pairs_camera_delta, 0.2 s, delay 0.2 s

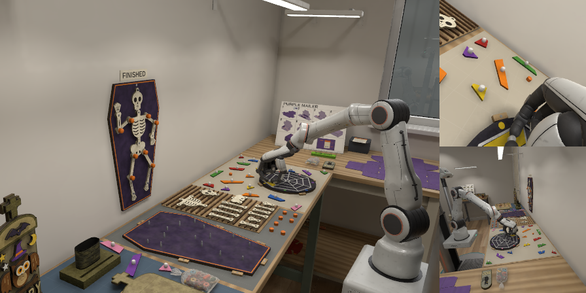R 232 167 1724, -7 95 29, -87 -20 46, 0, tips 24 52 155, 26 81 156, 9 64 91, -15 60 80, -31 59 73. Base. Camera 641, 5 -96 -28

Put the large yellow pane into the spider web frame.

position x=+0 y=-3 z=-1 rotation rx=+0.1 ry=+0.0 rz=+0.0 thumb thumb_x=+0 thumb_y=+2 thumb_z=-1 index index_x=+0 index_y=-2 index_z=-1 middle middle_x=+0 middle_y=-1 middle_z=+2 ring ring_x=+0 ring_y=-1 ring_z=+3 little little_x=+1 little_y=-1 little_z=+3
